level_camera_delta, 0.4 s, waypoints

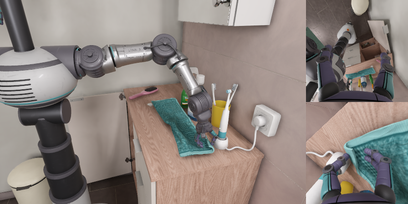R 193 438 556, 24 97 0, -96 24 17, 27, tips 0 -20 96, 8 18 97, -8 19 96. L -575 27 827, 0 100 0, 25 0 97, 83, tips 0 50 96, 8 -49 97, -8 -49 97. Camera 1290, 0 43 90, 100 1 0

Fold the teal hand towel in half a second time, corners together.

R506500499500507500499t500500500i500501500m500500500 L500500500
